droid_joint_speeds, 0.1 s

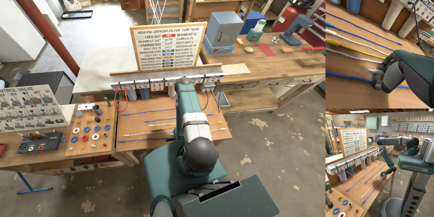R joints 15 90 131 -80 22, 319 -42 -3, 13 20 -97, 84 -54 0, 7, tips 18 30 106, 18 60 108, 7 44 74. Torso joints 843. Base. Head -18 58. Camera 5 152 980, 50 -16 -85, -31 -95 0

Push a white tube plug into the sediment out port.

[0.00, 0.00, 0.00, 0.00, 0.00, 0.98, 0.000, 0.011, 0.000, 0.002, -0.014, 0.000, 0.000, 0.000, 0.000, 0.000, 0.000, 0.000, 0.00, 0.00, 0.00]
